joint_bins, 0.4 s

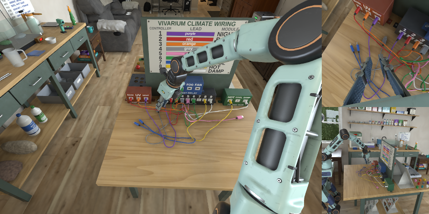R joints 27 37 49 105 -27 33 -17, 567 160 132, 24 28 -93, 75 -66 -1, 23. Torso joints 379. Base. Camera 2 138 669, 72 3 -70, 4 -100 0

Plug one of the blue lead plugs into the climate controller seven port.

91 139 121 123 118 122 135 42 128 128 128 128
